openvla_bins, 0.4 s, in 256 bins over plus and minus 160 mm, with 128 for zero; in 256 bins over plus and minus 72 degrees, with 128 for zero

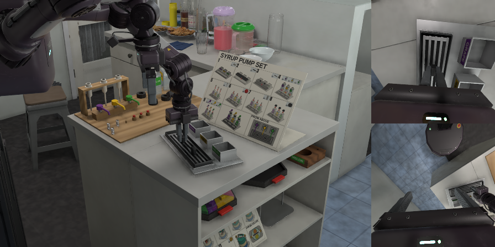R -100 -88 1197, 1 90 43, -21 -42 88, 110. L -12 53 1624, 1 90 44, 91 -19 36, 11. Base. Camera 783, -1 -90 -43

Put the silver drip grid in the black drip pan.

128 128 128 128 128 128 255 128 128 129 128 128 128 75 128 128 128
